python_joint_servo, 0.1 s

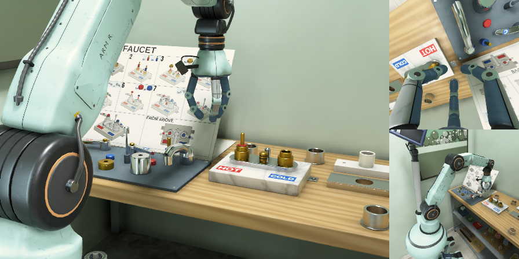R joints -8 22 77 -2 70 -36, 530 69 128, 0 -1 -100, 71 70 -1, 31, tips 0 -23 147, 20 11 146, -20 11 146. Torso joints 190. Base. Camera -411 -476 387, 82 51 -26, 53 -85 1
arm.servo_j([-0.136, 0.390, 1.344, -0.034, 1.226, -0.632])
arm.gripper.move(0.031)
arm.move_thumb(0.000, -0.023, 0.147)
arm.move_index(0.020, 0.011, 0.146)
arm.move_middle(-0.020, 0.011, 0.146)
torso.move(0.190)
base.move(0.000, 0.000, 0.000)

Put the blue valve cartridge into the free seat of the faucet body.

arm.servo_j([-0.243, 0.397, 1.380, -0.055, 1.189, -0.387])
arm.move_thumb(0.000, -0.024, 0.147)
arm.move_index(0.021, 0.011, 0.146)
arm.move_middle(-0.021, 0.011, 0.146)
